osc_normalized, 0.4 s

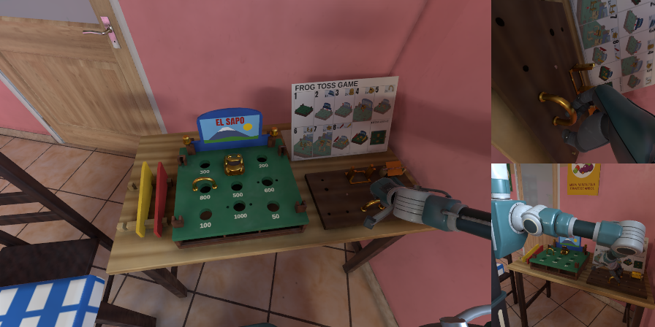R 422 -515 45, 0 -56 -83, 99 13 -9, 21, tips 15 29 125, 24 64 126, 6 66 125, -10 40 66, -22 39 60. Base. Head -8 50. Camera 128 -17 672, 64 -9 -77, -14 -99 0

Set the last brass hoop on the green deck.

[0.000, 0.000, 0.000, 0.000, 0.000, 0.000, 0.90, 0.001, 0.042, 0.000, -0.005, -0.066, -0.005, 0.000, -0.047, 0.001, 0.000, 0.000, 0.000, 0.000, 0.000, 0.000, 0.000, 0.000, 0.000, 0.000, 0.000]
